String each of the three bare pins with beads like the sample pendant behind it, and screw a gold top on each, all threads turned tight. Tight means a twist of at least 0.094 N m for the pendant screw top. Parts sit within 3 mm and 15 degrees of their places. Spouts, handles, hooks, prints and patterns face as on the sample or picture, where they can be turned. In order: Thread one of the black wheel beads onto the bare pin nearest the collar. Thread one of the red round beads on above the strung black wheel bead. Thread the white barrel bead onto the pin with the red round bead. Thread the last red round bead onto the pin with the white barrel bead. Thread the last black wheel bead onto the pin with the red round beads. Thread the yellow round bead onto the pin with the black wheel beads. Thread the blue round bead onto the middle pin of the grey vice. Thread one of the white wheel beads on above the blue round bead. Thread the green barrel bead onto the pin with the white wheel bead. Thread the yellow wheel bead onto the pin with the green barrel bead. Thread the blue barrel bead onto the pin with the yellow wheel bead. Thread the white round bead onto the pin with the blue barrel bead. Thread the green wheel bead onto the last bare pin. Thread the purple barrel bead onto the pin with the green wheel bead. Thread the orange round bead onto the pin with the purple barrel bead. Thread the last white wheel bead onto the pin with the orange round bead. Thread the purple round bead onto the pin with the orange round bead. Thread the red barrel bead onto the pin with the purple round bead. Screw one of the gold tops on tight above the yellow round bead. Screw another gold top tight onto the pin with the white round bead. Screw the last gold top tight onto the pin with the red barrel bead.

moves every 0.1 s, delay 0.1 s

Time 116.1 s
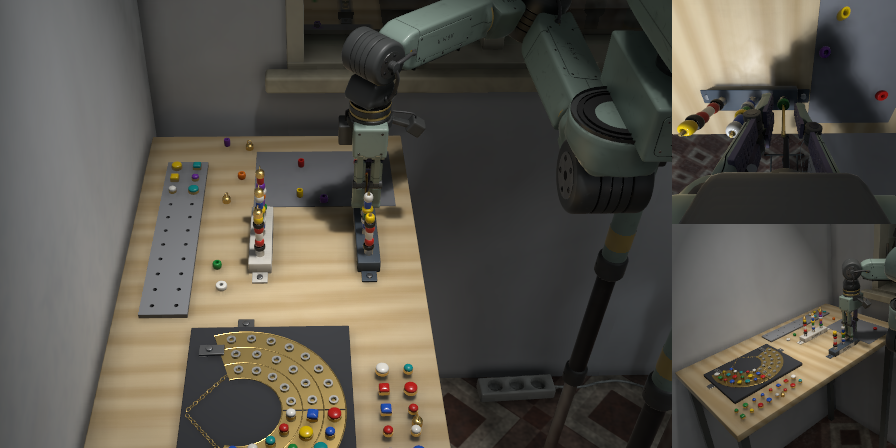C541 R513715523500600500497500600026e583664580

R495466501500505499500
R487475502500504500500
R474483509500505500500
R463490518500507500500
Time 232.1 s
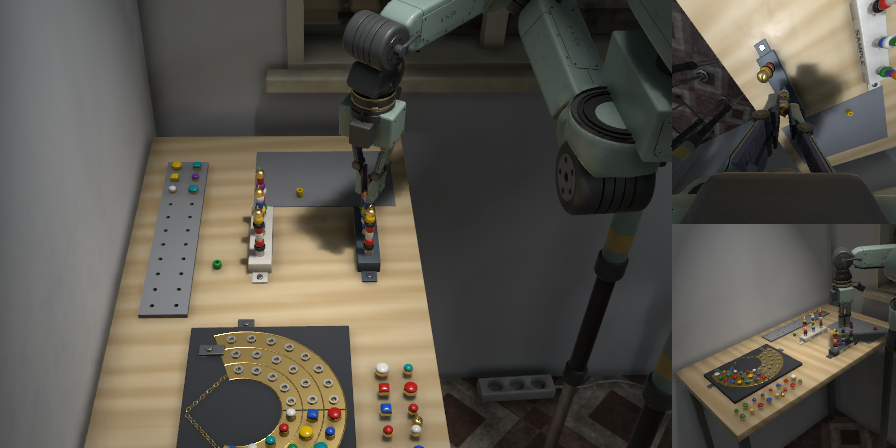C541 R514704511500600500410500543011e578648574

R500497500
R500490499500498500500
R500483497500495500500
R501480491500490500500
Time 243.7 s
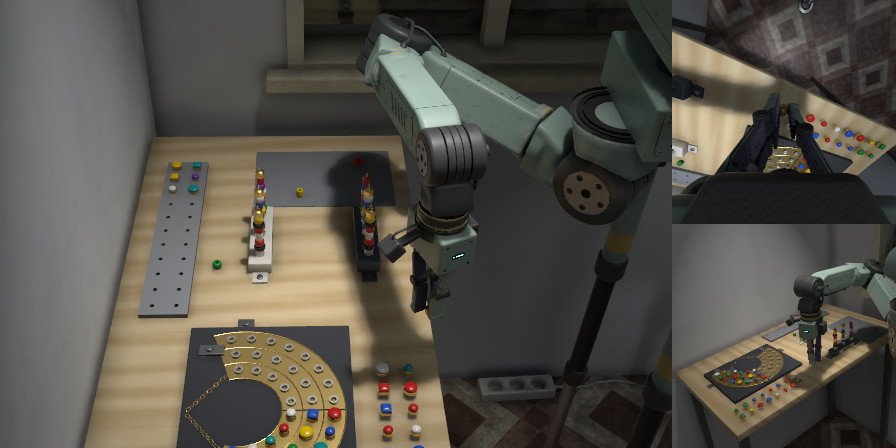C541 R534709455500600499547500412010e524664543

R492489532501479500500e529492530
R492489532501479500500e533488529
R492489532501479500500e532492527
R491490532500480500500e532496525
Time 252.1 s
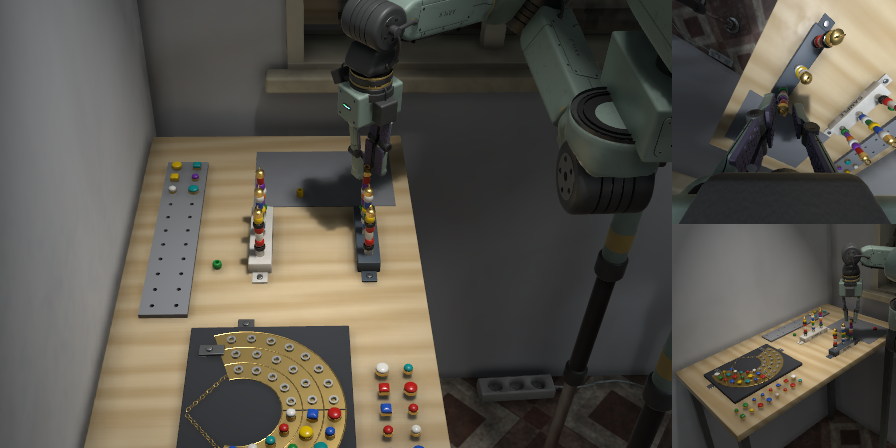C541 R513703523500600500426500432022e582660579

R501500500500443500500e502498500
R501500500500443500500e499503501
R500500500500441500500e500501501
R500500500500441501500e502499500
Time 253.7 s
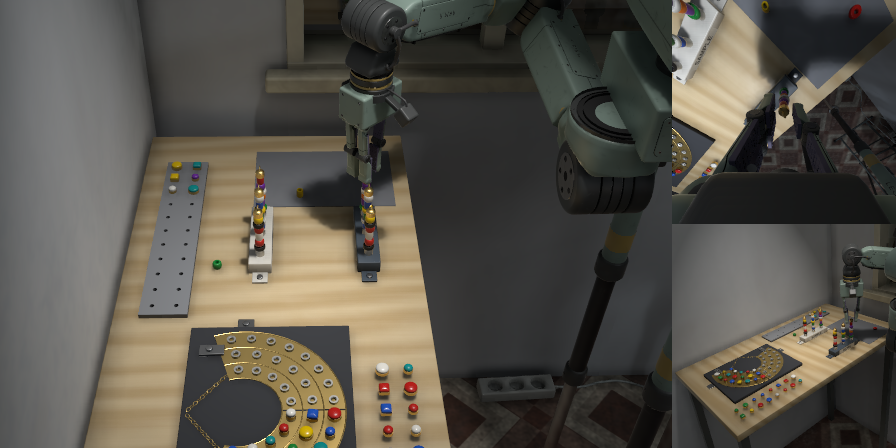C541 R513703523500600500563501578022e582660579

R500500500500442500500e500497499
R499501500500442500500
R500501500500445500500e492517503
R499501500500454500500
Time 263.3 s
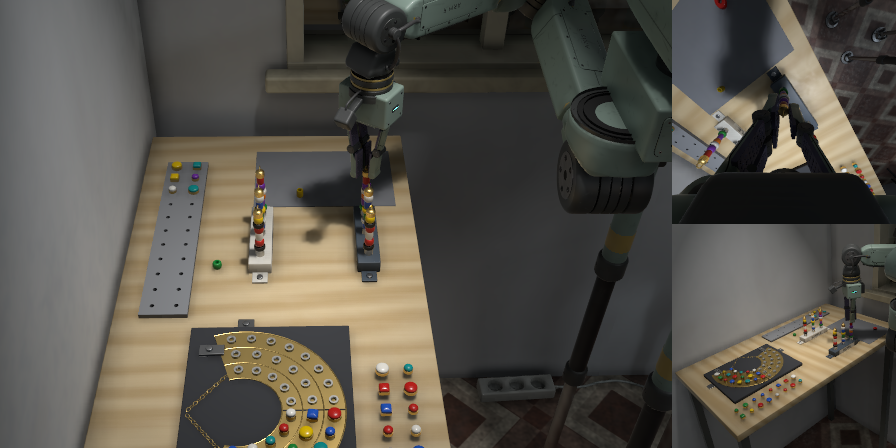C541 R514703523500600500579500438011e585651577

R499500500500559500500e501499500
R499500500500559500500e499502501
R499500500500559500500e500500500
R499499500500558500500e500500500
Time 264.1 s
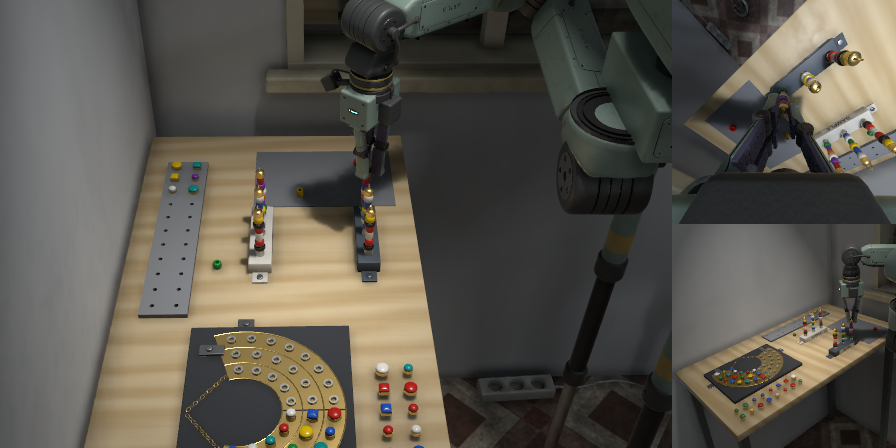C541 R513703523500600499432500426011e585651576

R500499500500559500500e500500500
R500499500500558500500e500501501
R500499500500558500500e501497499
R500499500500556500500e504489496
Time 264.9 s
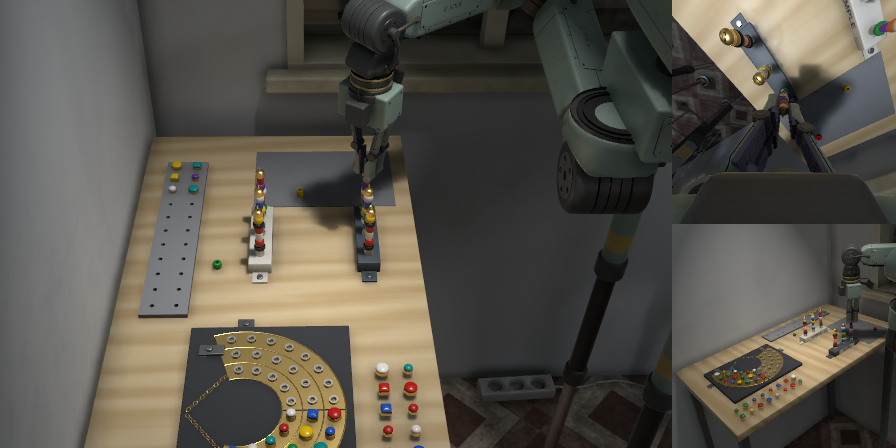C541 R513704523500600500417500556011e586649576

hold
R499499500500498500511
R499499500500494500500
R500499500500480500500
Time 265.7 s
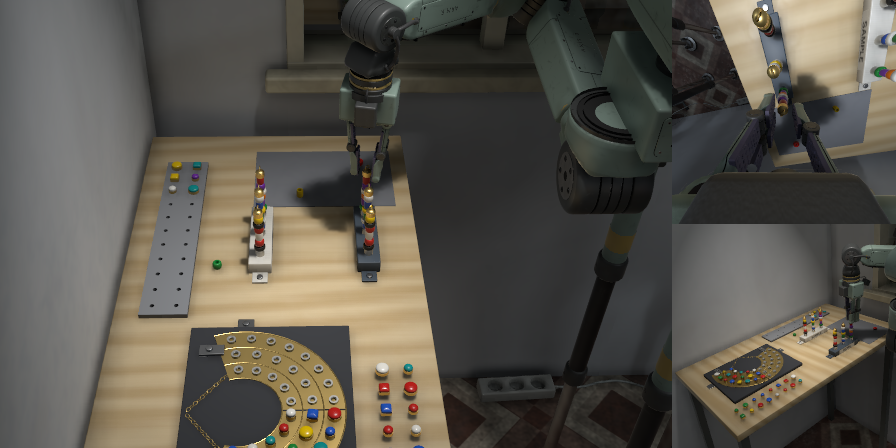C541 R513703523500600500400500508022e584655578

R501500500500442500500
R500500500500442500500e499503501
R500500500500443500500e500499500
R500500500500442500500e502495499
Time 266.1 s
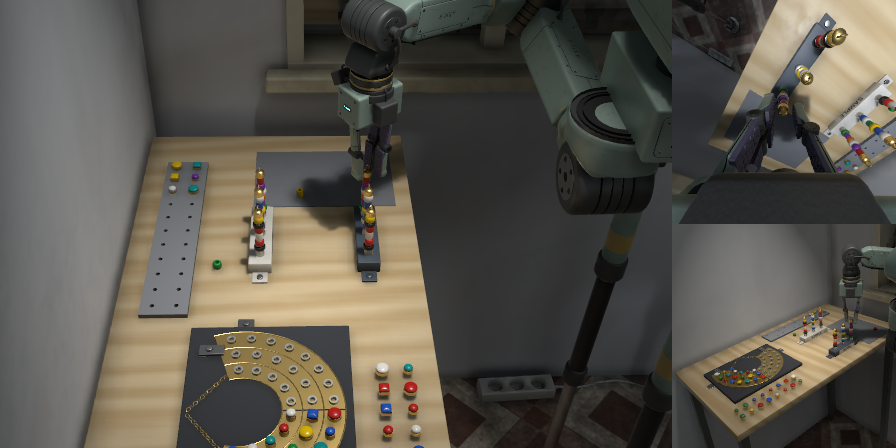C541 R513703523500600500426500433022e582661579

R501500500500442500500e502496499
R500500500500443500500e499501500
R500500500500441500500e500502501
R500500500500441500500e499503501
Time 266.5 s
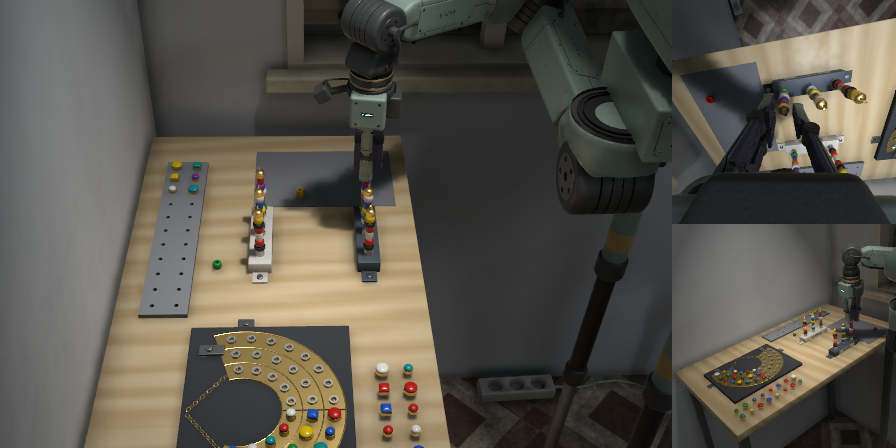C541 R513703523500600500499500400022e582659579

R501500500500442501500e502497499
R500500500500443501500e499504501
R500500500500443500500e499501500
R500501500500441500500e499502500
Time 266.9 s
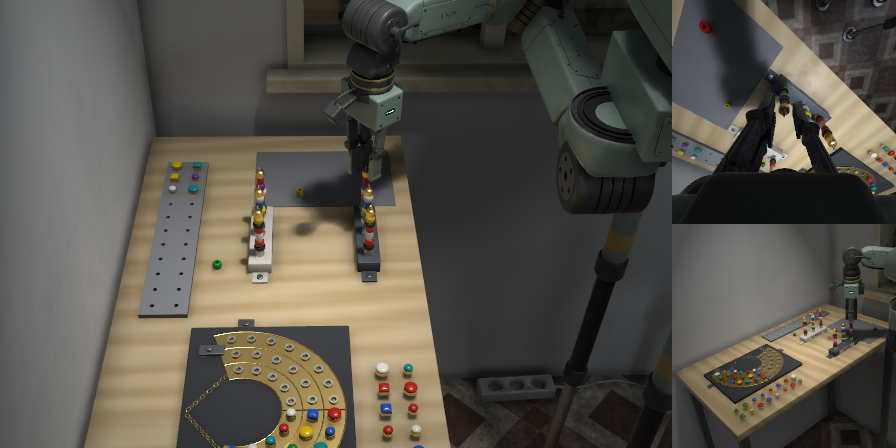C541 R513703523500600500573500431022e582660579

R500500500500442500500e500498499
R500500501500442500500e501497499
R500500501500443500500e500500500
R500500500500441500500e499501500
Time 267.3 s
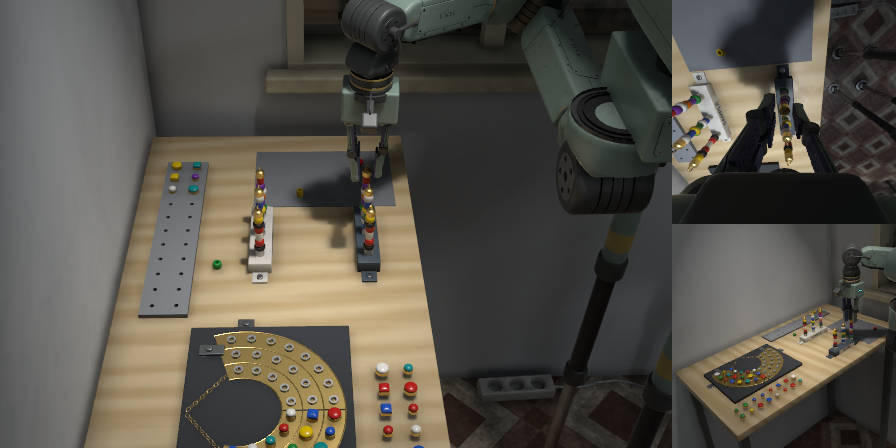C541 R513704523500600500600500506022e582660579

R500500500500441500500e499503501
R500500500500443500500e502497500
R500500500500443501500e501500500
R500500500500442501500e501498499
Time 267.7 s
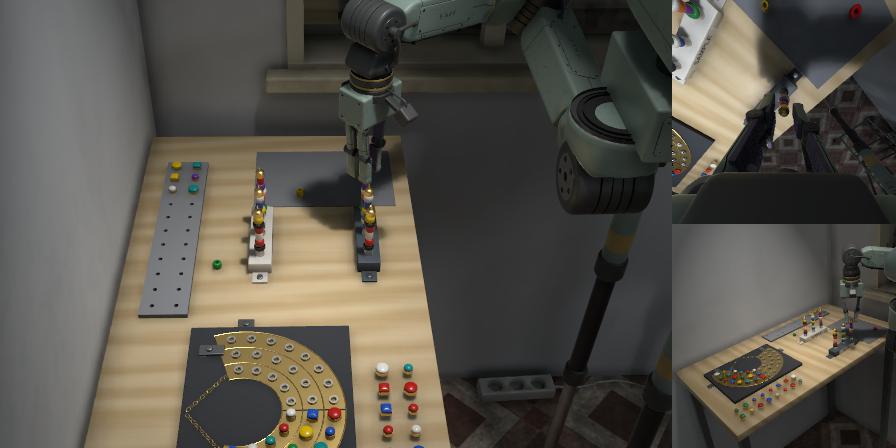C541 R513704523500600500563500578022e582660579

R500501500500442500500e499501500
R500500500500443500500e499500500
R499500500500445500500
R499500500500454500500e493513502
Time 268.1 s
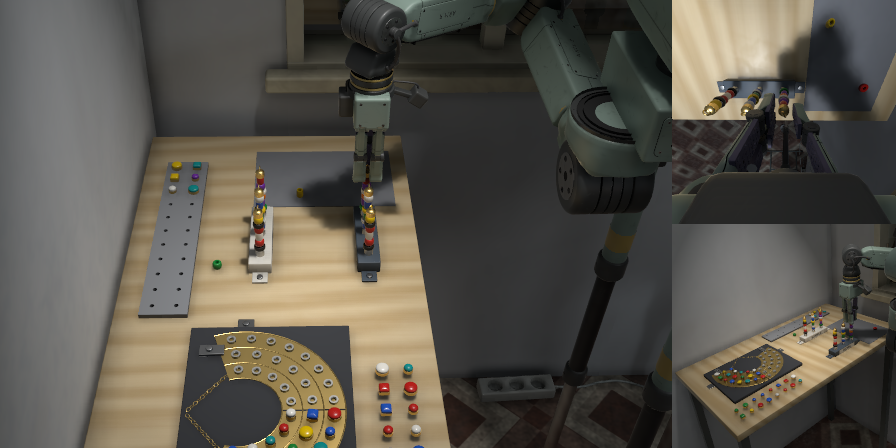C541 R513704523500600499487501599022e582660579

R499501500500466500478
R500500500500483500500
R501500500500499500500
R500500500500518500500
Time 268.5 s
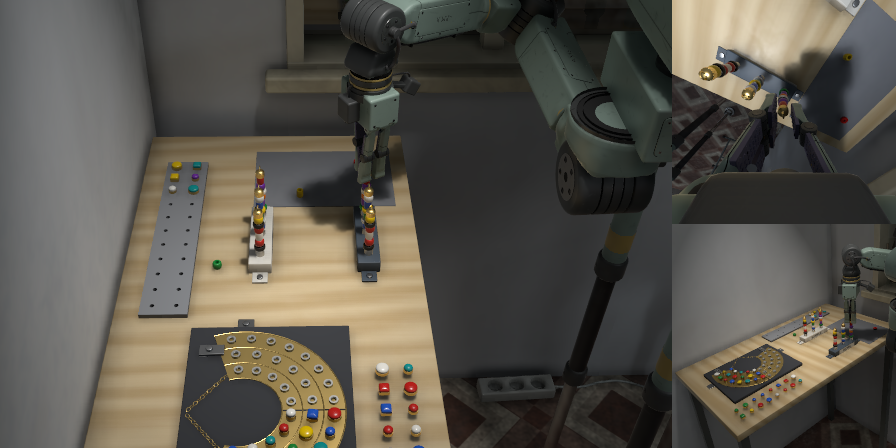C541 R513704523500600499449501586014e580665580

R500500501501535500500
R500500500500548500500
R500500500500555500500e512472493
R500500500500558500500
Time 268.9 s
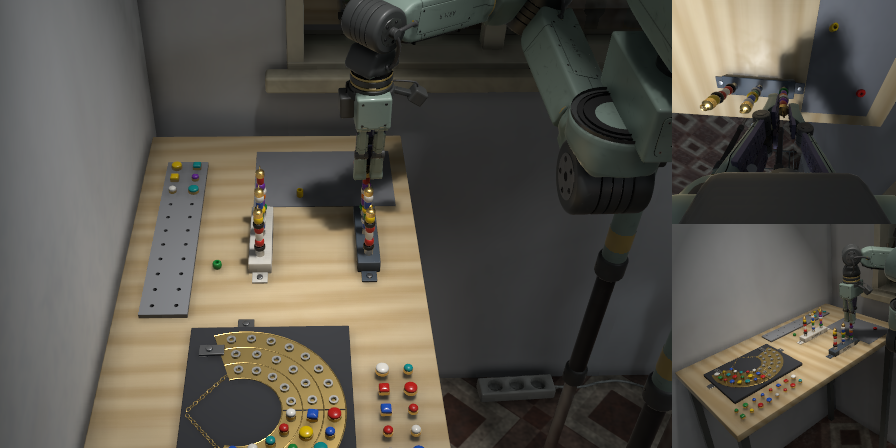C541 R513704523500600500498500600011e582660579

R500500500500558500500
R499500500500558500500e505488496
R499500500500557500500e500499500
R499500500500558500500e498503501
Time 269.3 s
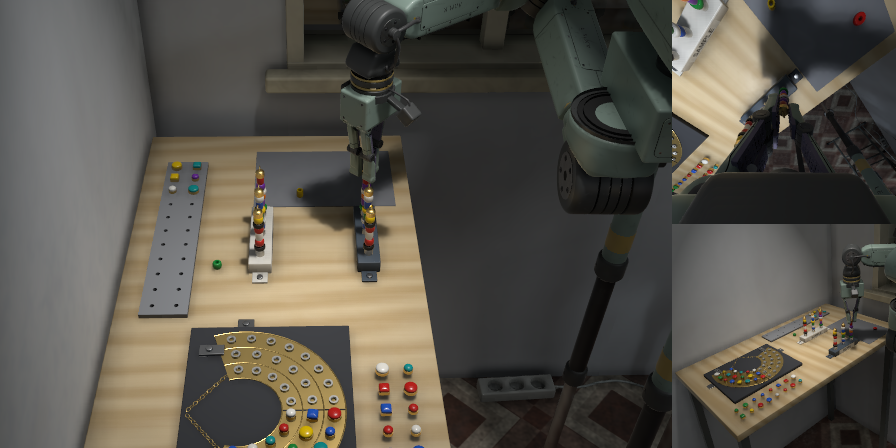C541 R513704523500600500572500569011e586650576

R499500500500558500500e497504501
R499500500500558500500e498504501
R499500500500558500500e500499500
R499500500500558500500e499502501
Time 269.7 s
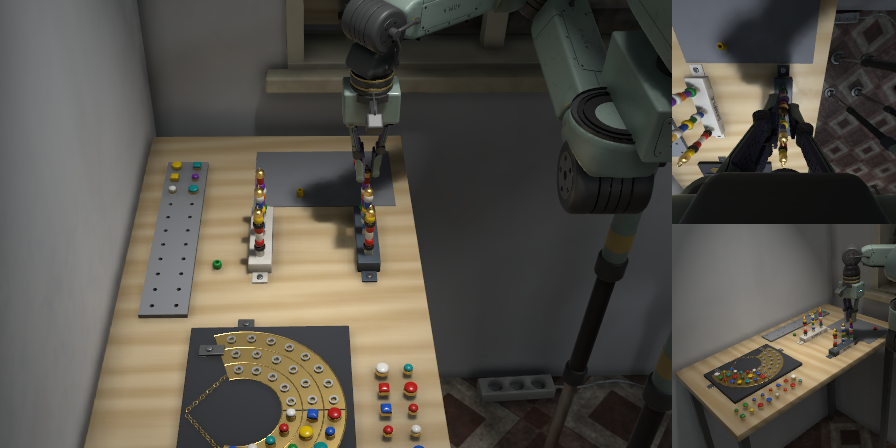C541 R514704523500600500600500495010e585651577

R499499500500559500500e500500500
R499499500500557500500e499501500
R499499500501558500500e499501500
R499499500501558500500e500498499
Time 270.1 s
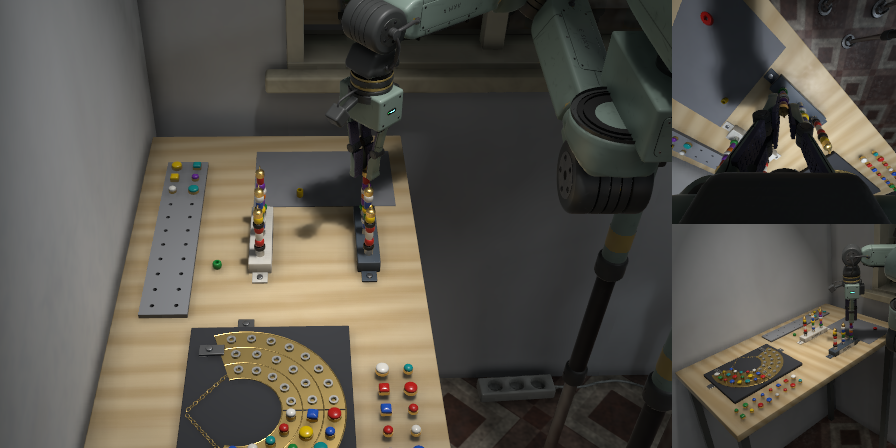C541 R514704523500600499564499423010e586651577

R499499500500558500500e499501500
R499499501500558500500e500499500
R499499501500558500500e500500500
R499499501500558500500e499501500
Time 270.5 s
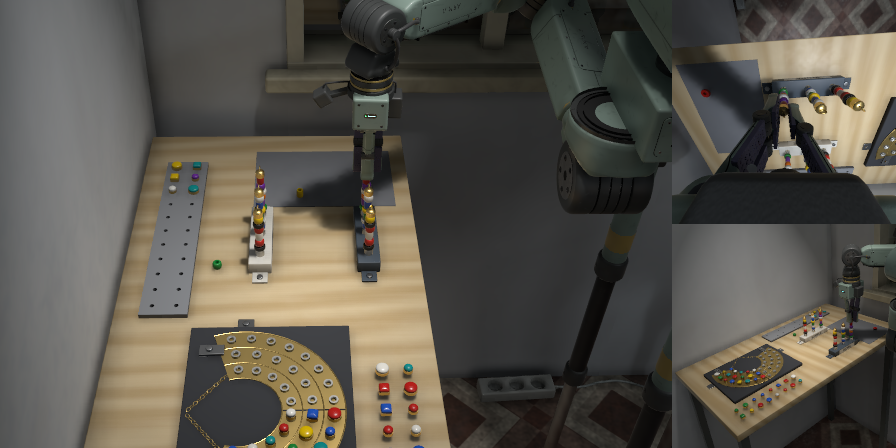C541 R513704523500600499487499401010e585651577

R499499501500558500500e500498499
R499499501501558500500e499500500
R499499501501558500500e500499500
R499499501500558500500e499501500
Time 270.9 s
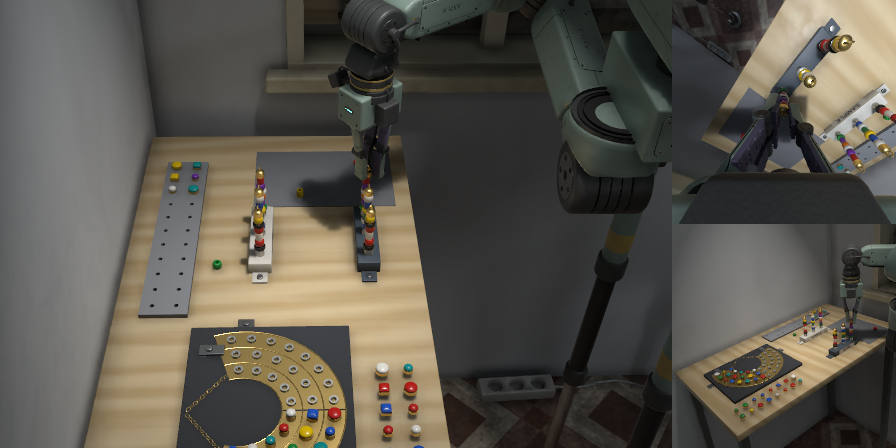C541 R513704523500600500418500442010e585651577

R500499501500558500500e500501500
R500499501500557500500e501498499
R500499500500556500500e504489496
R500499500500547500500e501494498
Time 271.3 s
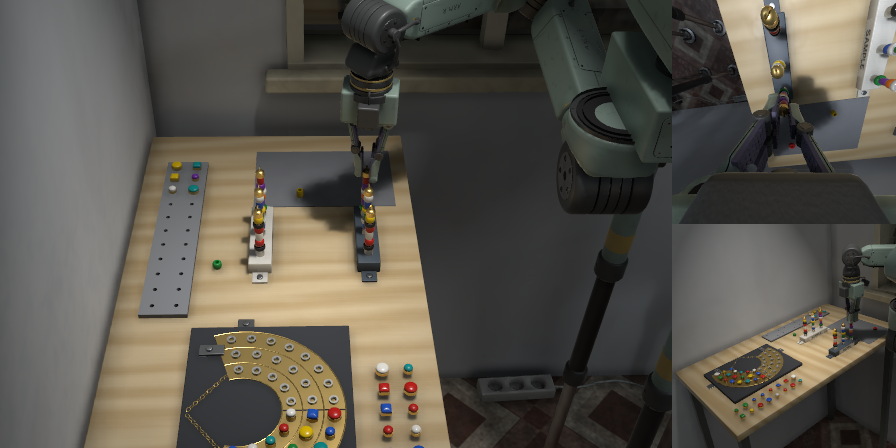C541 R513704523500600500402500520010e586651577

R500499500500534500500e499500500
R500499500500519500500
hold
hold
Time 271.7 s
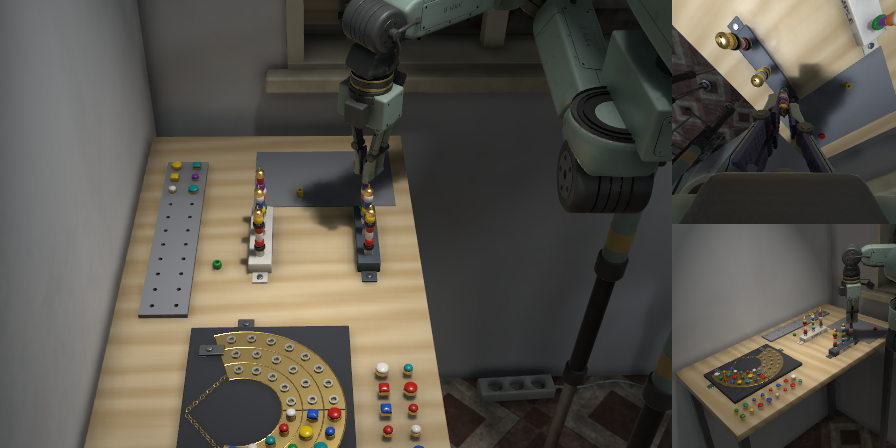C541 R513704523500600500419500558010e586650576

hold
R499499500500498500511
R499499500500494500500
R500499500500481500500
R500500500500466500500
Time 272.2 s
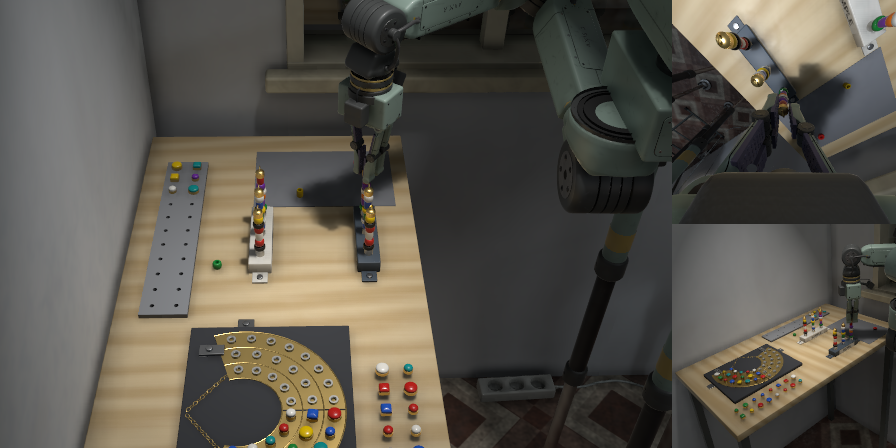C541 R513704523500600500417500555015e586650576

R500501500500453500500e490525507
R500501500500446500500
R500500499500443500500e493514503
R500500500500443500500e496507501
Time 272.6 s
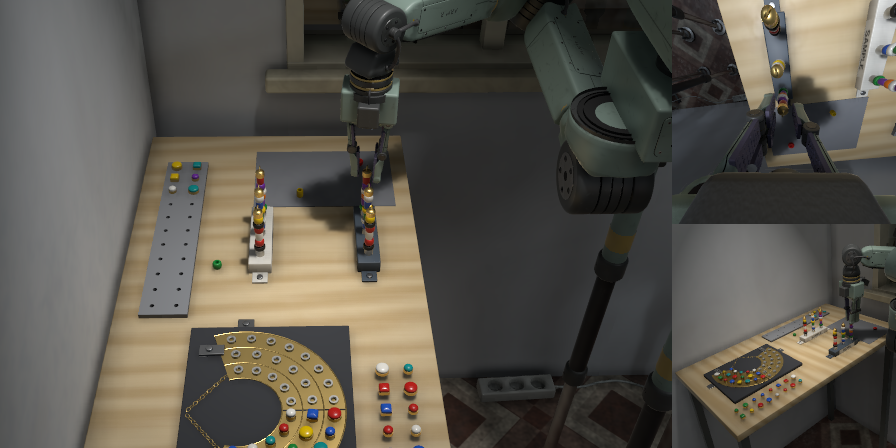C541 R513704523500600500400500499022e583659579

R500500500501443500500e499499500
R500501500500443500500e499500500
R501500500500442500500e501497499
R501500500500444500500e500503501
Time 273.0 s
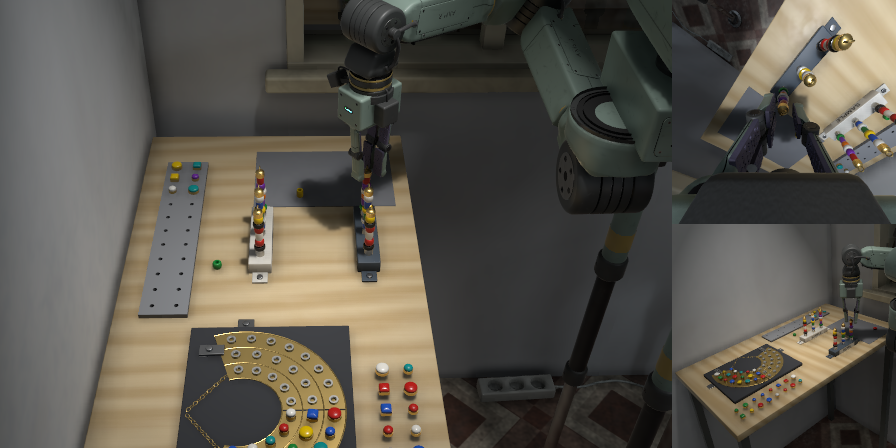C541 R513704523500600500433500426022e582660579

R500500500500443501500e500501500
R500500500500443500500e501498500
R501500500500443500500e500500500
R500500500500443500500e500500500
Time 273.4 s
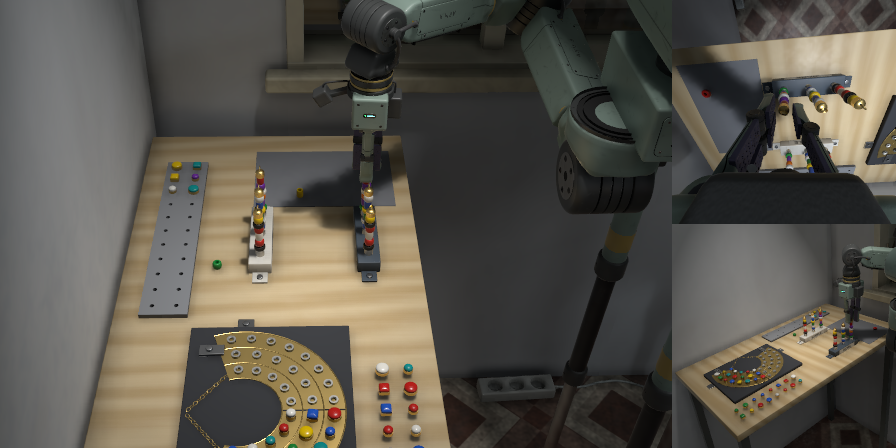C541 R513704523500600500506500400022e582660579

R500500500500443501500e500502500
R500500500500443500500e501497499
R500500500500443500500e499503501
R500500501500443500500e500500500
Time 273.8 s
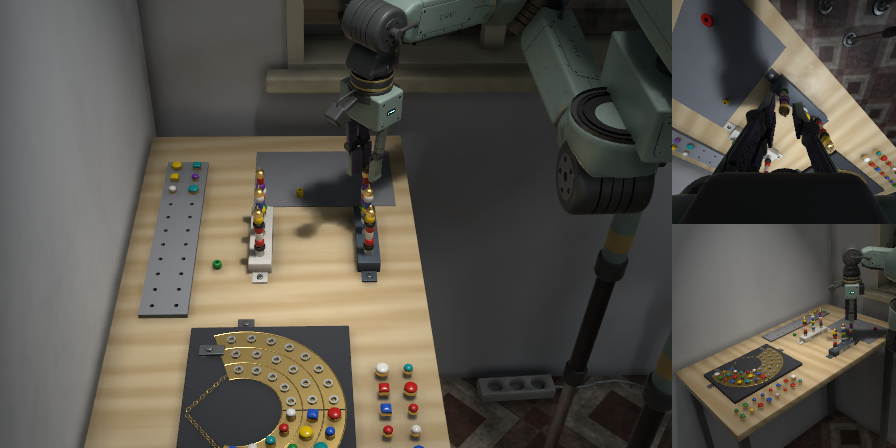C541 R513704523500600500577500436022e582660579

R500500500500443500500e501501501
R500500500500443500500e502497500
R500500500500442500500e501496499
R500500501500446500500e501499500
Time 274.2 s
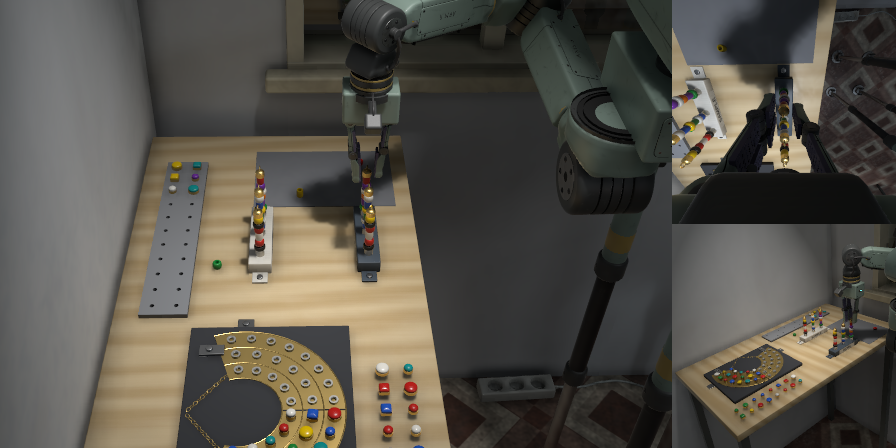C541 R513704523500600500599500512022e582660579

R500500500500453500500
R500500500500466500478e499504501
R500500500500483500500
R500500500500500500500
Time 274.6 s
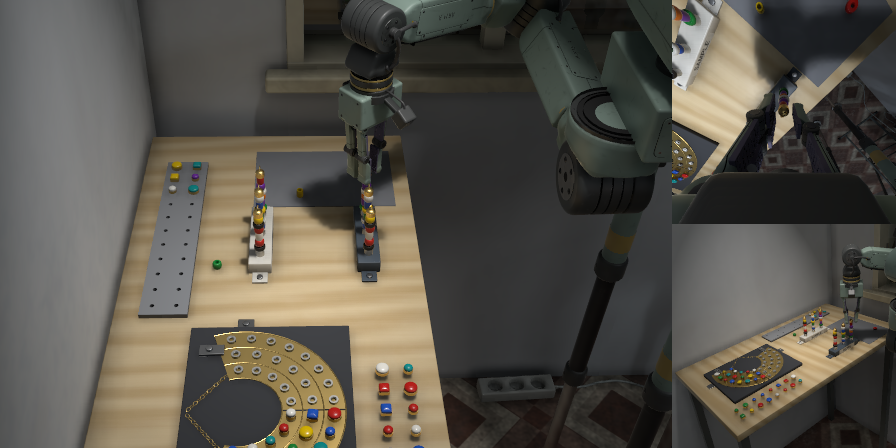C541 R513704523500600500571500570020e581661579

R500500500500518500500e505489498
R499500500500534500500
R499500500500547500500
R499500500500554500500
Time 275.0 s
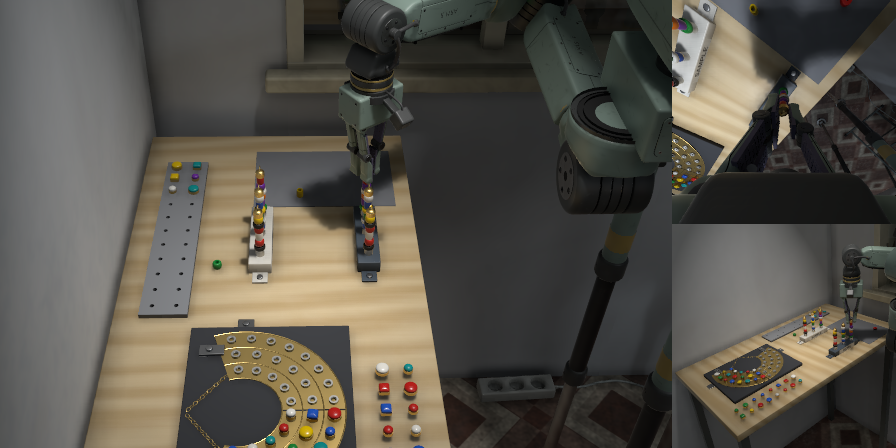C541 R514704523500600500584500555011e583657578

R499500500500559500500e506487496
R499500500501558500500e501499500
R499500500500559500500e501499500
R499500500500557500500e500501501
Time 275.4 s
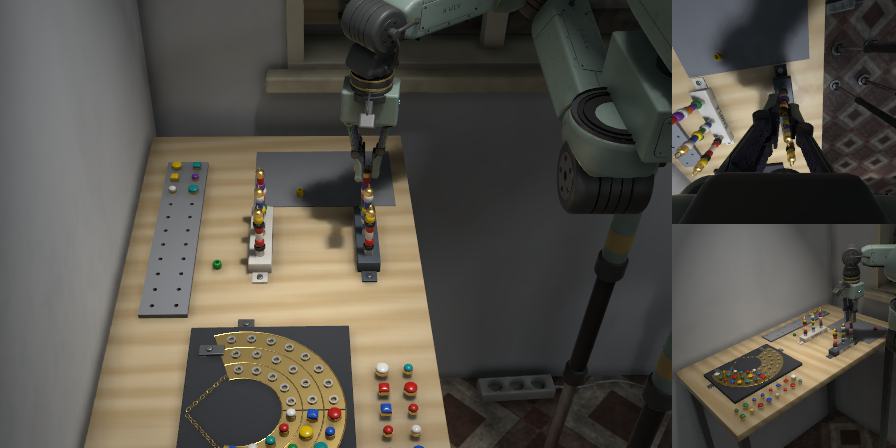C541 R514704523501600500598499479011e585651577

R499500501500558500500e501499500
R499500501501558500500e500500500
R499500501501557500500e499501500
R499500501501558500500e500499500
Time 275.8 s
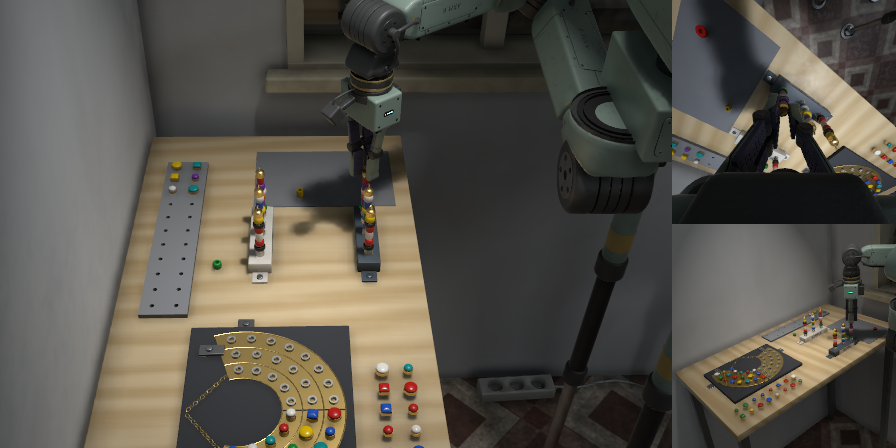C541 R513704523500600499553499415010e586651577

R499500501500558500500e501498499
R499500501500558500500e502495498
R499500501500558500500e500500500
R499500501501557500500e500498500
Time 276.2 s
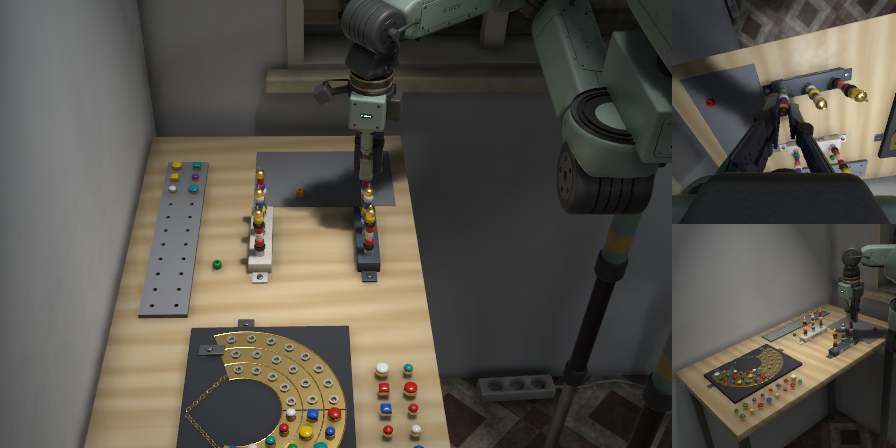C541 R513704523500600499474499403010e586651576

R500500501501558500500e499500500
R500500500500557500500e500501500
R499500501500557500500e501498499
R499500501500558500500e499501500
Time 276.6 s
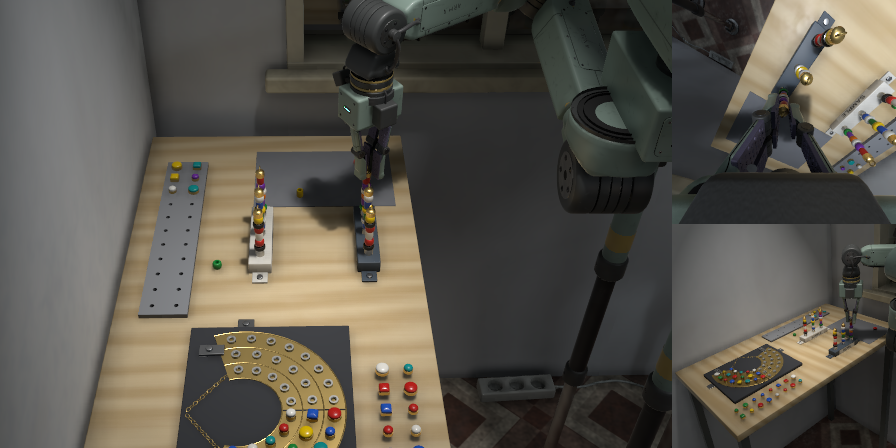C541 R513704523500600500412500452011e586651577

R500500501500558500500e502495498
R500500500500556500500e502493497
R500500501500547500500e501496498
R500500501500534500500
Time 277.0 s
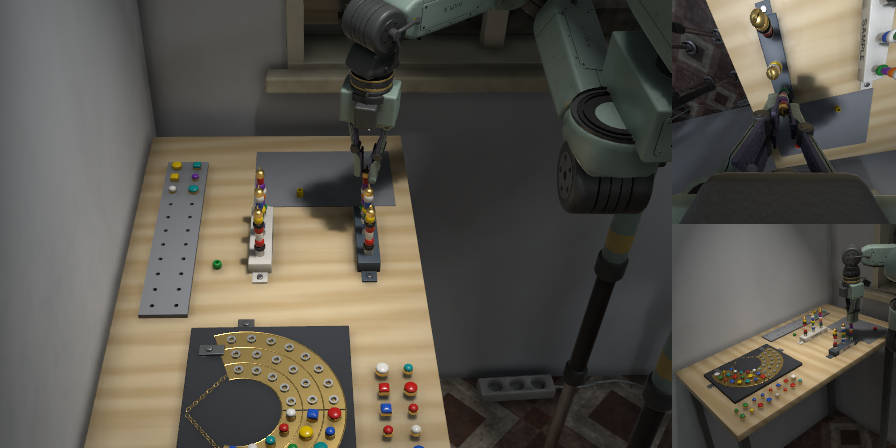C541 R513704523500600500404500529011e586649576

R500500500500519500500
R499500500500508500500
hold
hold
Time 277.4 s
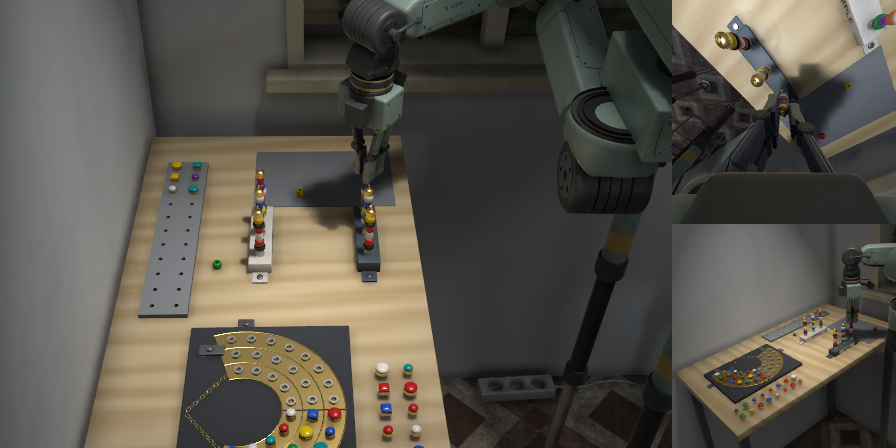C541 R513704523500600500418500558011e587648575

R499499500500500500516
R499498500
R500492500500498500500
R502487501500494500540
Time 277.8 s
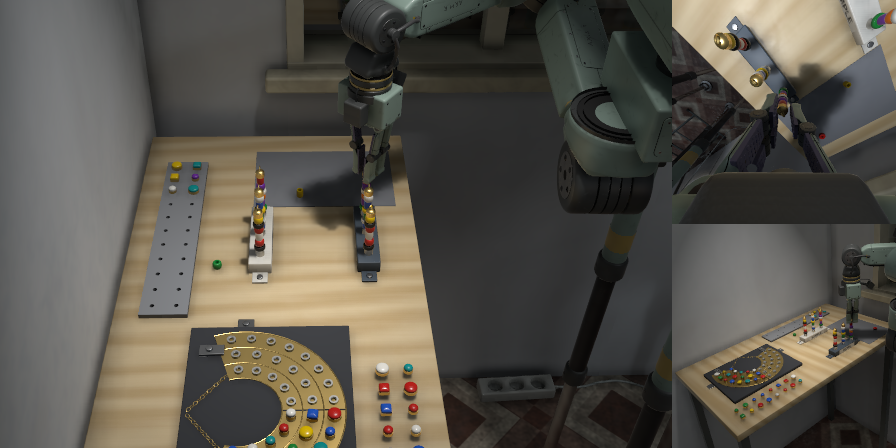C541 R513704523500600500419500558019e587648575

R503483504500489500540
R503482507500484500540
R504481509500482500540e503508504
R506482510500481500540
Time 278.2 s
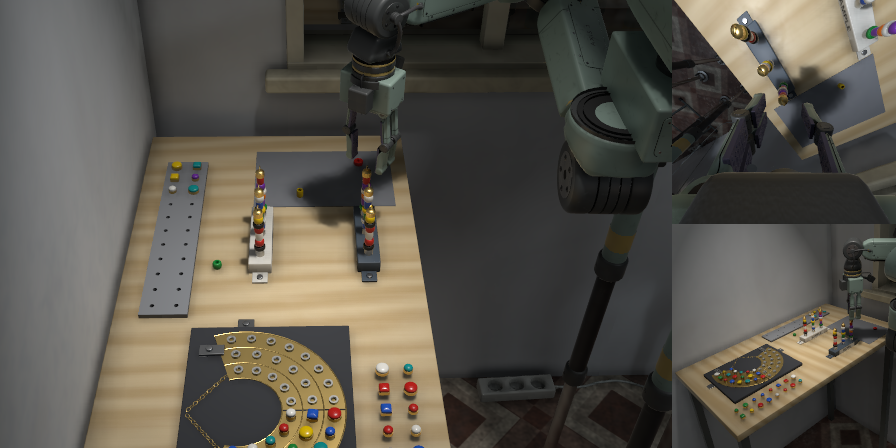C541 R514697524500600500411500546050e588648575

R506484512500481500540
R506485513500481500540
R507485514500482499540
R507485514500482499534
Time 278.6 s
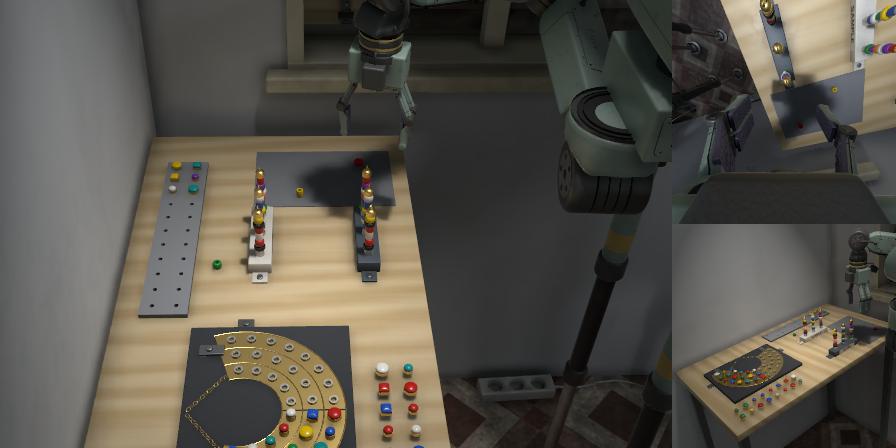C541 R516690529499600499402499520086e590651577

R506485514501481500500e508500500
R506486513501482500500e511494498
R506487512500485500500e510494498
R505488510500487500500
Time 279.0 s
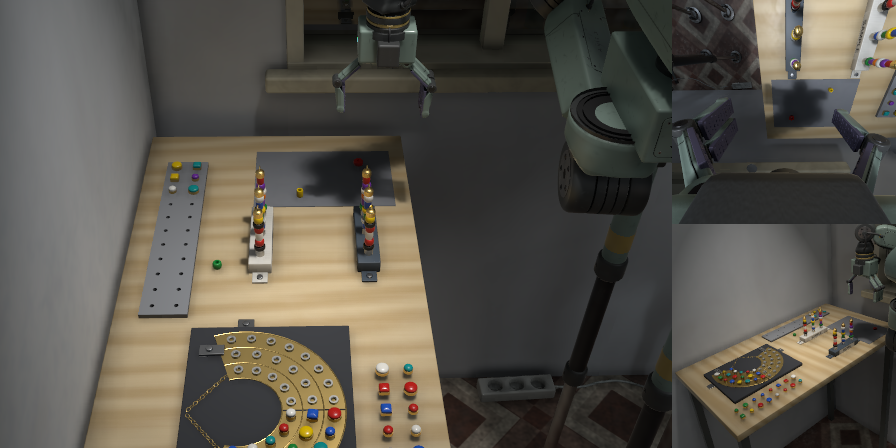C541 R519684535500600500400500494119e594652577

R503492508500492500500
hold
R500499501
hold
